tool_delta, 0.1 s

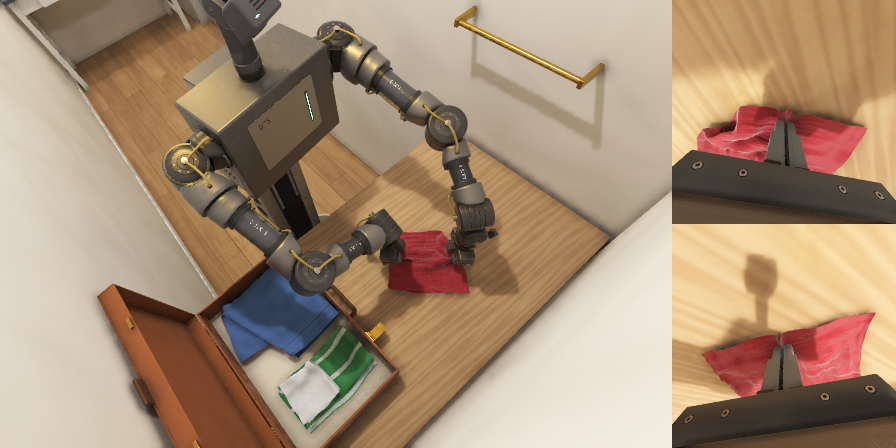R 49 1130 486, 25 97 -4, 16 0 99, 2. L 235 1127 471, -5 100 -1, 2 0 -100, 2. Base. Camera 1927, -12 87 48, 99 14 0

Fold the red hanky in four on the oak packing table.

R500494494500500500499 L501505484498501500501
